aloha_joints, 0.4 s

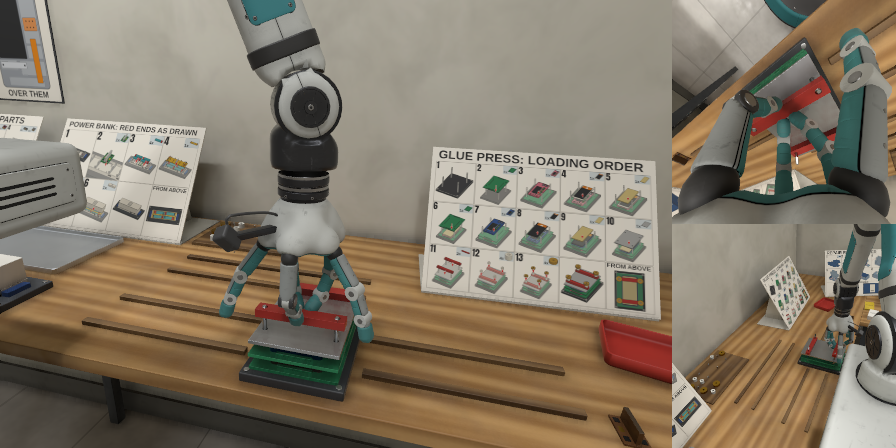R joints 65 26 131 0 23 -63, 222 -349 96, 0 0 -100, 100 -2 0, 15, tips 0 -17 146, 90 -29 145, 9 11 146, -9 11 146, -89 -29 145. Torso joints 737. Base. Camera -199 -474 361, 93 19 -32, 21 -98 4
[1.135, 0.452, 2.285, -0.004, 0.403, -1.107, 0.09, 0.000, -0.017, 0.146, 0.090, -0.029, 0.145, 0.009, 0.011, 0.146, -0.009, 0.011, 0.146, -0.089, -0.029, 0.145, 0.737, 0.000, 0.000, 0.000]

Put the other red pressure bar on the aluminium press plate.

[1.135, 0.468, 2.280, -0.002, 0.394, -1.110, 0.00, 0.000, -0.002, 0.138, 0.090, -0.030, 0.145, 0.011, 0.002, 0.143, -0.010, 0.002, 0.142, -0.090, -0.029, 0.145, 0.737, 0.000, 0.000, 0.000]
